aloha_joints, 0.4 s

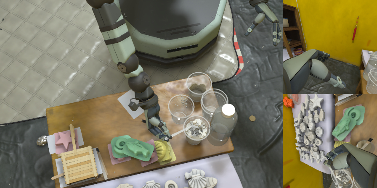R joints 84 23 39 58 -5 8 99, 727 -186 448, 84 54 -8, 11 -31 -95, 0, tips 12 34 104, 19 45 105, 4 43 105, -9 36 47. L joints 111 21 14 133 10 86 47, 474 200 518, 64 -46 -62, -64 -76 -10, 81, tips 13 10 103, 18 -89 104, 3 -89 105, -11 -90 102. Torso joints 376. Camera 1129 -320 1617, -44 6 -90, 21 98 -3
[1.939, 0.368, 0.237, 2.317, 0.170, 1.494, 0.826, 1.00, 0.013, 0.010, 0.103, 0.018, -0.089, 0.104, 0.003, -0.089, 0.105, -0.011, -0.090, 0.102, 1.462, 0.409, 0.685, 1.004, -0.095, 0.134, 1.727, 0.00, 0.012, 0.034, 0.104, 0.019, 0.045, 0.105, 0.004, 0.043, 0.105, -0.009, 0.036, 0.047, 0.376]

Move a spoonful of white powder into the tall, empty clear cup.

[1.938, 0.370, 0.238, 2.317, 0.170, 1.495, 0.825, 1.00, 0.013, 0.010, 0.103, 0.018, -0.089, 0.104, 0.003, -0.089, 0.105, -0.011, -0.090, 0.102, 1.563, 0.343, 0.633, 1.144, 0.064, 0.372, 1.675, 0.00, 0.013, 0.047, 0.099, 0.018, 0.038, 0.102, 0.004, 0.036, 0.101, -0.009, 0.036, 0.047, 0.376]
